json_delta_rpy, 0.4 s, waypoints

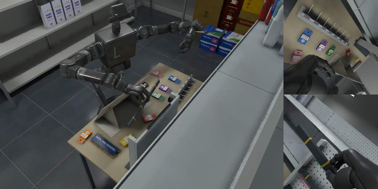R 641 -208 326, 41 29 -86, 65 57 50, 2, tips 20 51 119, 23 71 125, 3 65 124, -9 33 67, -19 34 61. L 407 313 342, 9 -100 3, -14 2 99, 26, tips 15 -26 124, 23 -67 125, 6 -67 125, -10 -40 66, -22 -39 60. Base. Camera 1338 -761 1279, -56 42 -71, 61 80 0

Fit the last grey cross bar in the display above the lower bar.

{"right": {"position": {"x": 60.4, "y": -42.5, "z": 25.1}, "rotation": {"roll": -11.3, "pitch": 6.8, "yaw": -13.4}, "grip": 0.00, "thumb": {"thumb_x": 0.2, "thumb_y": 19.0, "thumb_z": -11.8}, "index": {"index_x": -0.8, "index_y": -14.2, "index_z": -3.8}, "middle": {"middle_x": 0.7, "middle_y": -9.9, "middle_z": -4.3}, "ring": {"ring_x": -0.3, "ring_y": -0.3, "ring_z": 0.6}, "little": {"little_x": 0.6, "little_y": 0.1, "little_z": -0.2}}, "left": {"position": {"x": 0.9, "y": 1.5, "z": -0.2}, "rotation": {"roll": -0.1, "pitch": 0.0, "yaw": -0.1}, "thumb": {"thumb_x": 0.3, "thumb_y": 0.4, "thumb_z": 0.5}, "index": {"index_x": 0.0, "index_y": 0.3, "index_z": -0.2}, "middle": {"middle_x": -0.1, "middle_y": 0.3, "middle_z": 0.0}, "ring": {"ring_x": 0.0, "ring_y": 0.0, "ring_z": 0.2}, "little": {"little_x": 0.6, "little_y": 0.2, "little_z": 0.0}}, "base": {"forward": 0.1, "left": 0.0, "turn_left": 0.0}}
